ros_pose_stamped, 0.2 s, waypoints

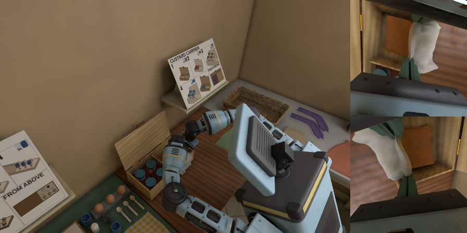R 637 -41 111, 22 -4 -97, 98 0 22, 2. L 636 59 113, 22 -15 -96, -98 -1 -22, 2. Base. Camera 82 678 1141, 51 -57 -65, -74 -67 0
right_pose: {position: {x: 0.6374, y: -0.0413, z: 0.1111}, orientation: {x: 0.703, y: 0.703, z: 0.064, w: 0.092}}
right_gripper: {position: 0.0022}
left_pose: {position: {x: 0.6362, y: 0.0591, z: 0.1126}, orientation: {x: -0.697, y: 0.704, z: -0.133, w: 0.025}}
left_gripper: {position: 0.0024}
base: {forward: 0.0000, left: 0.0000, turn_left: 0.000}

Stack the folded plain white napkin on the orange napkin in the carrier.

right_pose: {position: {x: 0.6534, y: -0.0415, z: 0.1020}, orientation: {x: 0.702, y: 0.702, z: 0.072, w: 0.101}}
right_gripper: {position: 0.0051}
left_pose: {position: {x: 0.6522, y: 0.0589, z: 0.1046}, orientation: {x: -0.695, y: 0.704, z: -0.142, w: 0.033}}
left_gripper: {position: 0.0000}
base: {forward: -0.0002, left: -0.0002, turn_left: 0.000}
